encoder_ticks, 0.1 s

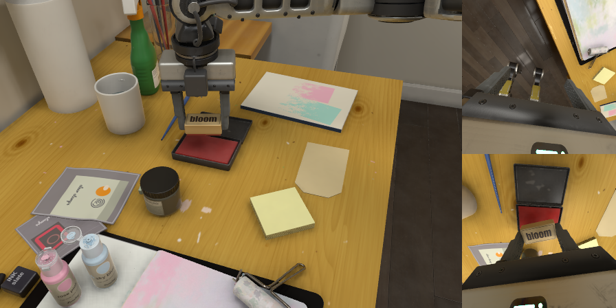R joints 48 71 -39 61 -106 93 -79, 409 -602 76, 0 0 -100, -88 47 0, 61. L joints 108 2 -91 83 -72 92 -99, 398 -69 237, 0 0 -100, 0 -100 0, 110. Torso joints 334. Camera 587 -96 473, -30 -68 -66, -90 43 -3
2590,2861,1604,2739,845,3102,1151,61,3280,2070,1010,2989,1231,3092,920,110,334

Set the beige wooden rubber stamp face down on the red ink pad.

2564,2862,1607,2735,852,3078,1247,51,3280,2070,1010,2989,1231,3092,920,110,334
